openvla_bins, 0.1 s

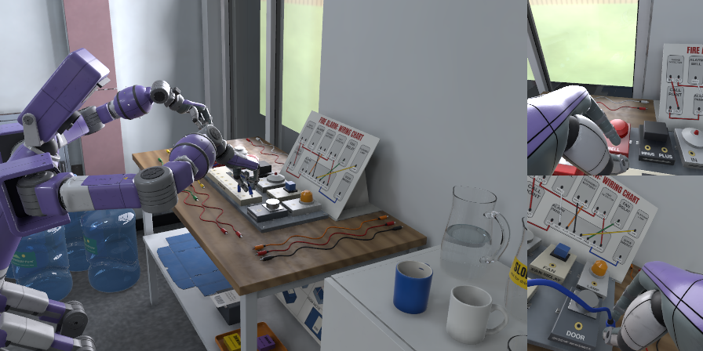R -44 37 1614, 13 88 46, 95 -24 18, 1, tips 15 36 123, 16 59 125, 7 45 63, -10 43 56. L -214 -178 1959, 47 88 3, -62 36 -70, 7, tips 15 -31 125, 16 -62 126, 6 -44 74, -10 -40 66. Base. Camera 1552, 1 -93 -36

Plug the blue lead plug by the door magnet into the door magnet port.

131 126 130 141 131 135 1 128 128 128 128 128 128 128 128 128 128 128 128 128 128 128 128 128 128 19 128 128 128 128 128 128 128 128 128 128 128 128 128 128 128
